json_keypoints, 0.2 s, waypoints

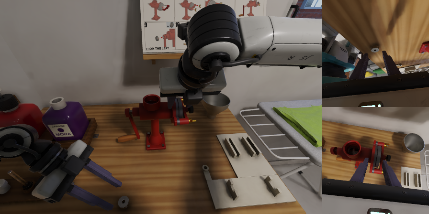R 494 -99 224, 57 -1 -82, -2 -100 0, 46. L 327 111 49, -17 -62 -77, 96 -28 0, 46. Base. Head -6 38. Camera 155 -8 479, 79 -8 -61, -10 -100 0
{"right": {"points": [425.5, -96.8, 322.2, 495.1, -65.8, 223.8, 493.7, -131.4, 224.1]}, "left": {"points": [347.5, 184.8, 141.2, 358.6, 101.5, 49.3, 294.8, 119.8, 49.0]}, "base": [0.0, 0.0, 0.000], "head": [-0.099, 0.660]}

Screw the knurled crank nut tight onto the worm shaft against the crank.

{"right": {"points": [437.7, -97.0, 305.3, 507.1, -66.0, 206.9, 505.7, -131.6, 207.1]}, "left": {"points": [345.3, 174.0, 121.0, 355.6, 90.8, 29.0, 291.8, 109.1, 29.3]}, "head": [-0.099, 0.662]}
